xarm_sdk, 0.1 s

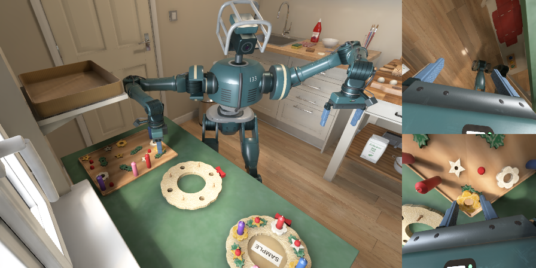R 331 -384 60, -1 0 -100, -98 -21 1, 49. L 408 349 236, 0 0 -100, 0 -100 0, 110. Base. Camera 1138 -190 705, -82 0 -58, 0 100 -1
right.set_servo_cartesian([331.1, -384.3, 60.0, 179.6, -0.1, -78.1])
right.set_gripper_position(378)
left.set_servo_cartesian([407.9, 349.0, 236.5, -180.0, 0.0, 0.1])
left.set_gripper_position(850)
base.move(0.0, 0.0, 0.0)

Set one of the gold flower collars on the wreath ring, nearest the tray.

right.set_servo_cartesian([364.7, -346.0, 61.3, 179.7, -0.2, -84.6])
right.set_gripper_position(317)
base.move(-0.2, 0.1, 0.0)
